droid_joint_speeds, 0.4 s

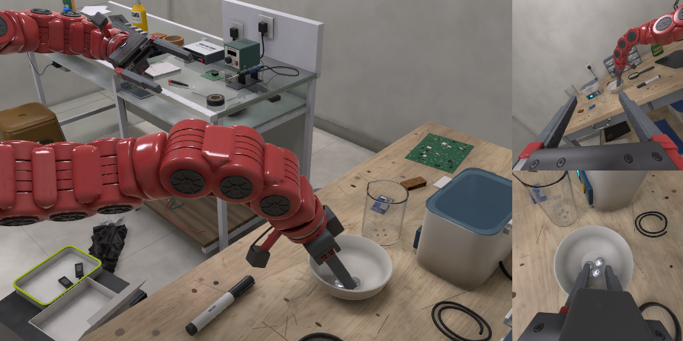R joints 54 7 -24 21 -33 -27 -26, 613 -450 27, 46 -21 -86, -41 -91 0, 28. L joints 64 17 -29 3 54 -30 54, 637 0 233, 11 -99 -7, -90 -7 -44, 80. Torso joints 827. Camera 111 -767 588, 59 60 -54, 71 -70 0

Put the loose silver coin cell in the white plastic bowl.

[-0.08, 0.01, -0.01, 0.05, -0.05, -0.06, -0.04, 0.68, 0.00, 0.00, 0.00, 0.00, 0.00, 0.00, 0.00, 0.00, 0.000]
